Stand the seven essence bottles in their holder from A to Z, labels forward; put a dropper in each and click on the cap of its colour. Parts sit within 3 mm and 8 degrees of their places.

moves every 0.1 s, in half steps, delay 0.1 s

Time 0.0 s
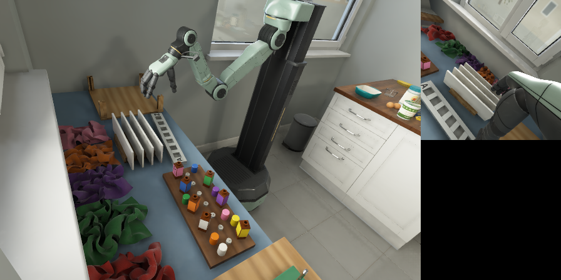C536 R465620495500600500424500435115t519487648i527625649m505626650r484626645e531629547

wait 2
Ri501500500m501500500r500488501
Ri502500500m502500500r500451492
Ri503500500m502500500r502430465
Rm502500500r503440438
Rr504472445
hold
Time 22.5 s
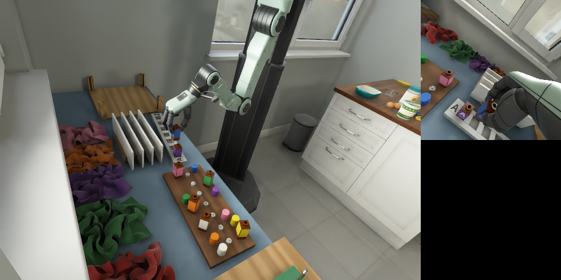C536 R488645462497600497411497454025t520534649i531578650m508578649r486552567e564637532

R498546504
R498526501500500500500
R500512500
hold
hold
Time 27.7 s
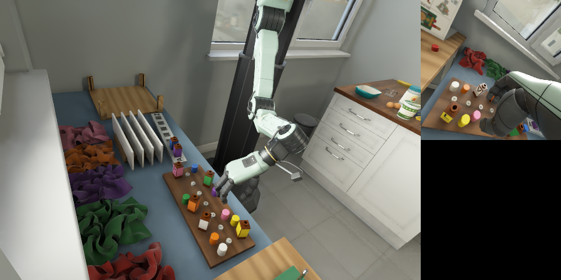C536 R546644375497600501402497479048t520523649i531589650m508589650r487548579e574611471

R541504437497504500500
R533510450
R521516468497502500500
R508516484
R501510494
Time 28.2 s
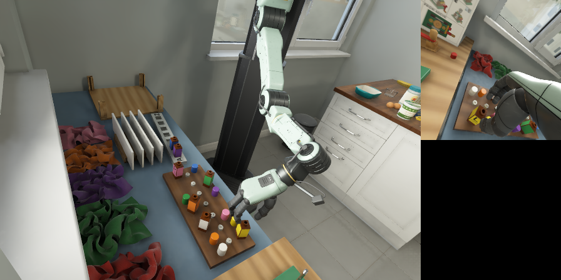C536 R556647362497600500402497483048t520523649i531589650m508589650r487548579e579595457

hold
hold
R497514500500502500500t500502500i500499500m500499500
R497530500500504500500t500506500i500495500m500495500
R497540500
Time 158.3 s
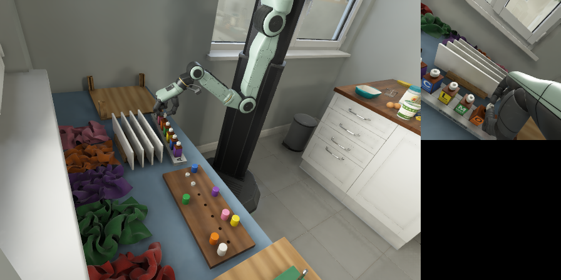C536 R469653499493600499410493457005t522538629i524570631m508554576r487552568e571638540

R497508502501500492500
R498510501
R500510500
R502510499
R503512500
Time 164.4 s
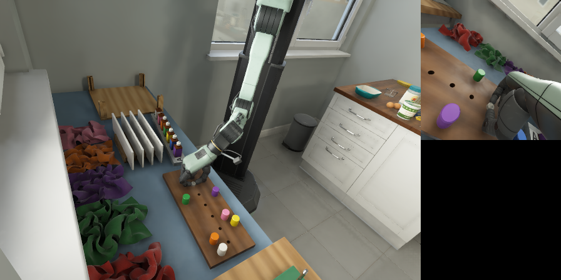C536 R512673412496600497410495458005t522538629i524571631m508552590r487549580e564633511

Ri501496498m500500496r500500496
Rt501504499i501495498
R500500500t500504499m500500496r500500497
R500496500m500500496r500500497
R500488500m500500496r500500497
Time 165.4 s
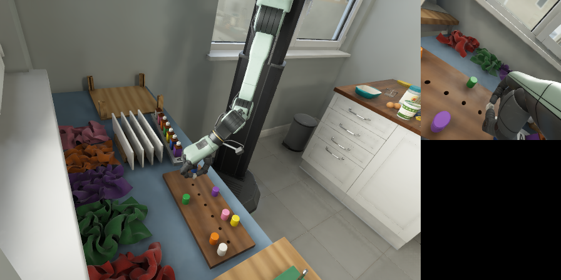C536 R511660413495600497410495457004t522538628i524570630m508553579r487550571e563633510

R458424583m500501498r500501498
R450444599
R446460607501500502500r499502499
R443476614
R444486615503500500500
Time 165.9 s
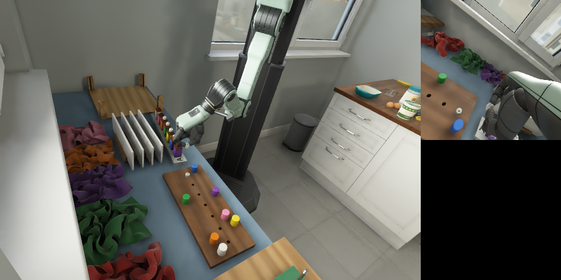C536 R499643438495600496410494457005t522538628i524570631m508554576r486551568e562635519

R442494616503500500500
R441498615
R445500610
R449502605
R449502602502500503500
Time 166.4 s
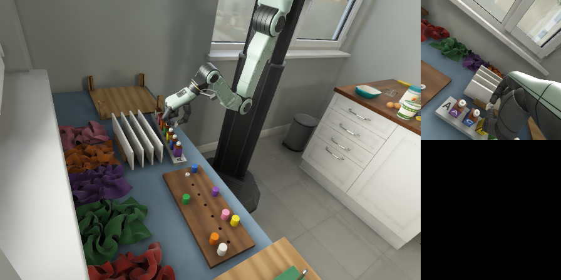C536 R484642469495600497410494457005t522538628i524570631m508554576r486552568e564637533

R451504601
R450506599
R451510598
R452516595
R454522591
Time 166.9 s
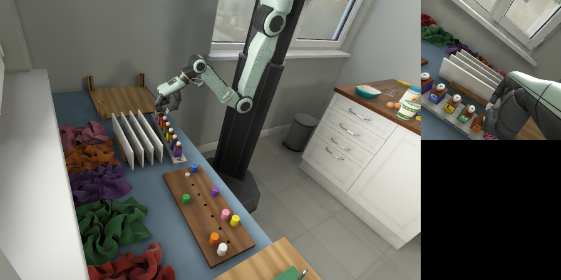C536 R471644497494600497410493456005t522538628i524570631m508554576r486552568e566638538

R461530576502502503500
R476534549
R491534521
R497522507
R500512500
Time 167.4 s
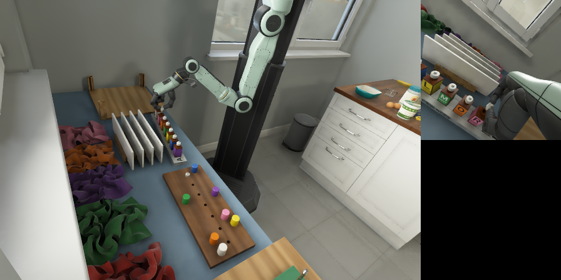C536 R464652511493600498410493457005t522538628i524570631m508554576r486552568e567638540

hold
hold
Rt502505498
R500502500502500496500
R498504501503500490500
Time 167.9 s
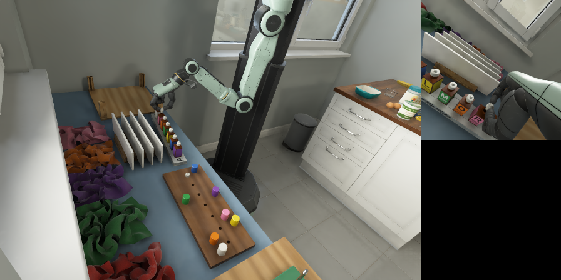C536 R464653511493600498410493457005t522538628i524570631m508554576r486552568e568638540

R497508500t500503499i500498499
R499510498500500497500t500502499i500499499m500500502r501499501
R502510499m500499503r501498503
R500510500m500499504r500498504
R500512500m500499503
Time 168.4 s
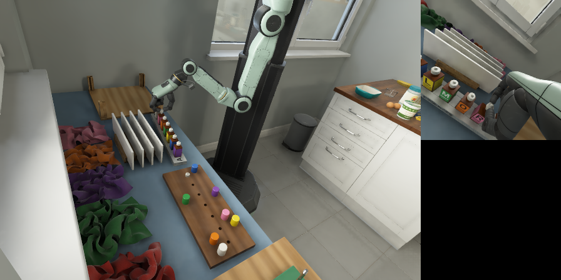C536 R463655511497600499410497457005t523538628i524571631m508553579r487550570e566638539

R500512500
R500512500
R500510500
R500510500
R500514500
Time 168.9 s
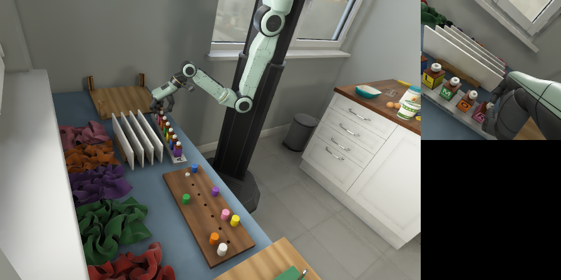C536 R463658511497600499410497457005t523538628i524571630m508552581r486550572e567638540

R500512500i500497500m500500501
Ri500498500
Rr500500501
Ri500498499
hold
Rt500501500i500499500r500500499
Rt500499500i500500501r500500499
Ri500501500
Rt500499500i500501500
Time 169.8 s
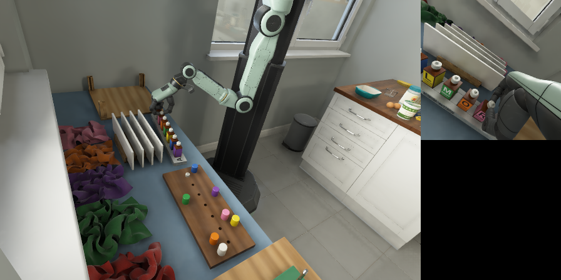C536 R463660511497600499410497457005t523538628i524570631m508552581r486550572e568638540

Rt500499500i500502500
R500498500t500497500i499503500
R500494500t500494501i499508500m500500501r500500501
R500488500t500492501i499511500m500500504r500499504
R500476500t500495501i499508500m500500506r500499506
R500462497t500499500m500500506r500499506
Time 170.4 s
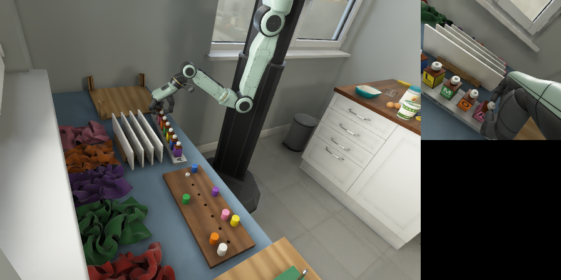C536 R463659511497600499410497457015t522531628i523579631m508552583r486550573e568638540

R512458472500490500500
R531464439500474500500
R543474411500462500500m500500501
R550482397499456498500
R554490389499452498500
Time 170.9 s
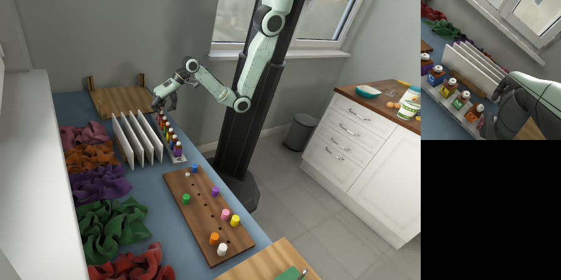C536 R469649499497600499418497442018t522530628i523582631m508552589r486549579e564637538

R554496389497452500500
R555498388497452500500
R554498386497452500500
R554502386496452498500
R554504386496452498500
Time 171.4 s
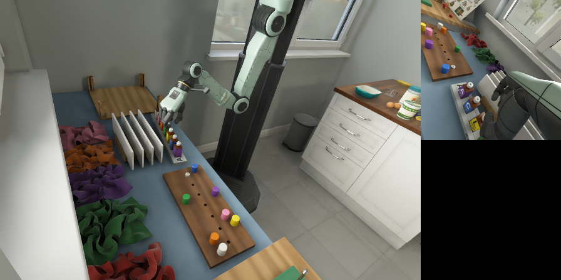C536 R484648469497600498452497412018t522530628i523582631m508552589r486549579e560637533

R554508386497452500500
R553512387497454500500
R552524390496454498500
R552536393496454498500
R543550408496462498500
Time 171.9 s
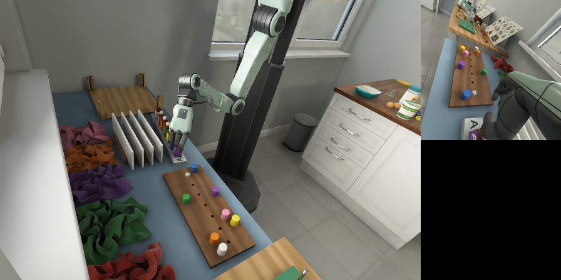C536 R498651438499600497494497400018t522530628i523582631m508552589r486549579e552634522

R532562431497472500500
R520562459497482500500
R510550483
R502532496
hold
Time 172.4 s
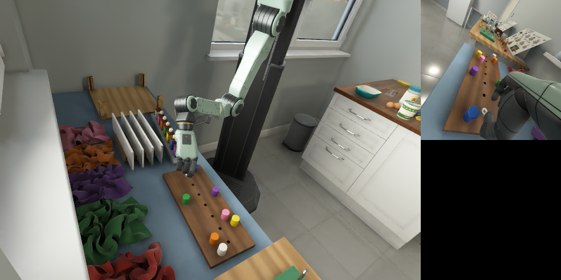C536 R506665421501600496518496402018t522530628i523582631m508552589r486549579e550632515

R498502501
hold
Ri500499500
R500506500t500504500i501496500
R498514501500498500500t500505500i501495500
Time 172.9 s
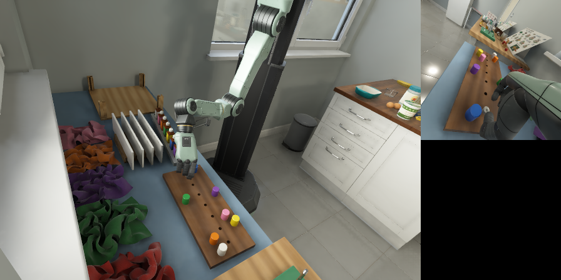C536 R506667421501600495518495402018t522530628i523582631m508552589r486549579e550632515

R498522501i501495500
R500524500i500495500
R501520502t500501500i500495500
R501514502t499502500i500495500
Rt500503500i501495500
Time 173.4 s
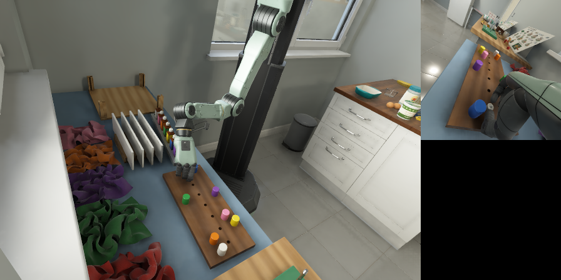C536 R506672422501600495518495402009t523535629i524575631m508552589r486549579e551632516

Rt500503500i501495500
Rt500503500i500498500
Rt500500499i500499499
Rt500502499i500497498m500500497r500500498
Ri501496498m500500496r500500496
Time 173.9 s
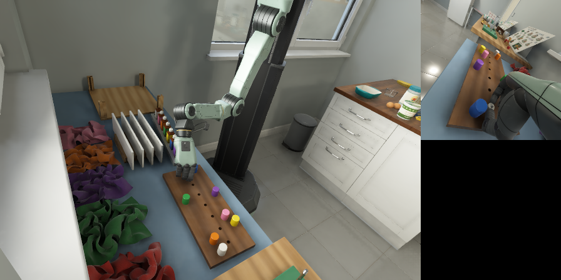C536 R506673422501600495518495402005t522538629i524571631m508552589r486549579e551633516

Rt501504499
Ri501496499m500500496r500500497
Ri500495499m500500496r500500497
R500496500m500500496r500501497
R500492500t500504499m500500496r500501497
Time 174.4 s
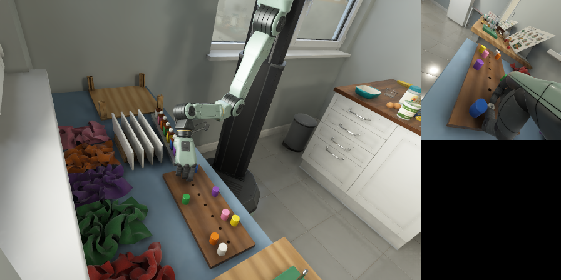C536 R506673422501600495518495402004t522538628i525570630m508552583r486549574e551633516

R500476500i501496498m500500496r500501497
R498458501
R495436511500504500500m500501497r500501497
R489416522500510500500
R476412549500518500500
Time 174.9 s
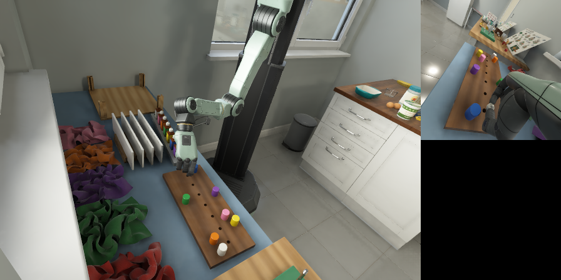C536 R505664423500600495517495402004t522538628i525570631m508553578r486550570e550632516

R463420575500528500500m500501499r500501499
R453438597502536499500
R448456607502540499500
R446472611502542499500
R446484614503542500500
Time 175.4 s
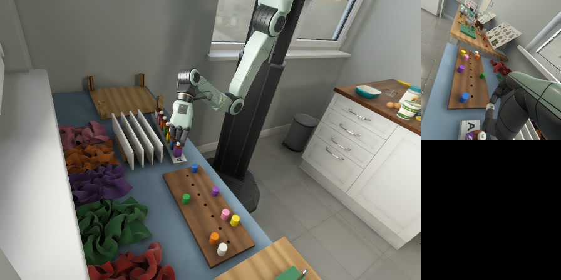C536 R495644444499600494490494401005t522538628i525570631m508554576r486551568e551634523

R447492616503542500500
R445496617503544500500
R444500618503544500500
R444502615503544500500
R444504615504544502500
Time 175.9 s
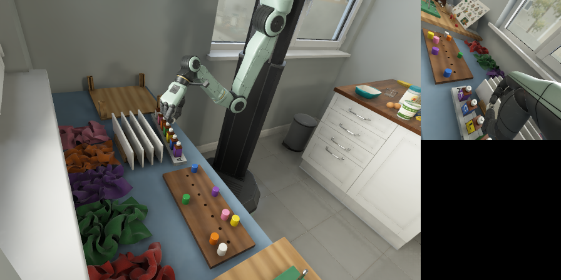C536 R480642475497600495451494413005t522538628i525570631m508554576r486551568e557636534

R442506616504544502500
R444508615503544500500
R445514617503544500500
R448522607504542502500
R455528593506536501500
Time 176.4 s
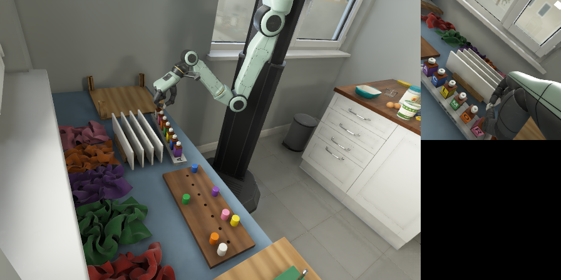C536 R465644507495600497420494440005t522538628i525570631m508554576r486551568e560637539

R468534566503526500500
R482536537503514500500
R494530516503506500500
R499518506
R498508501
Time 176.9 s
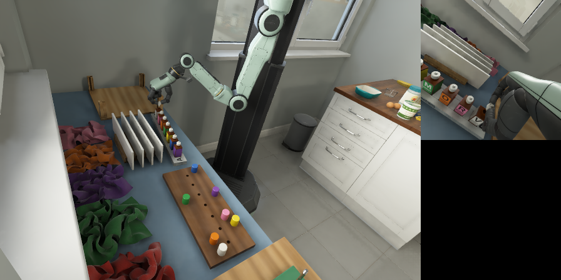C536 R458652523495600499410495457005t522538628i525570631m508554576r486551568e562637540

hold
R500502500501500502500
hold
hold
R500502500500500497500
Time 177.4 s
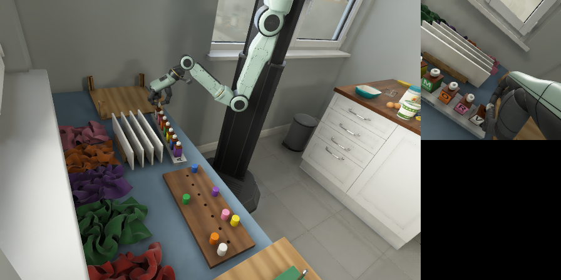C536 R458653523494600500410495457005t522538628i525570631m508554576r486551568e563637540

R500504500501500494500
R500508500501500494500
R500510500
R500510500
R500510500
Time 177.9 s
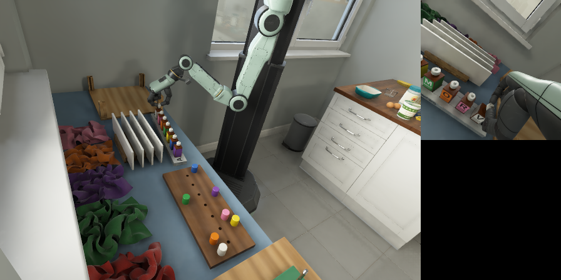C536 R458655523497600500410498457005t522538628i525570631m508554576r486551568e561637540

R500512500
R500512500
R500512500
R500512500
R502512499
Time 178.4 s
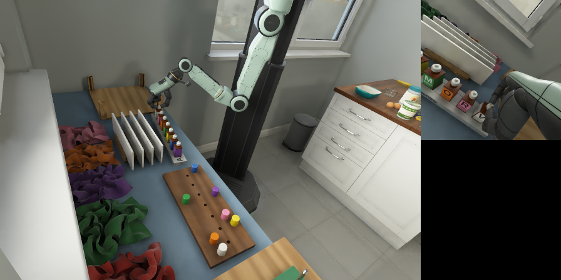C536 R458658523497600500410498457005t522538628i525570631m508554576r486551568e563637540

R500500500
R500498500
hold
hold
hold
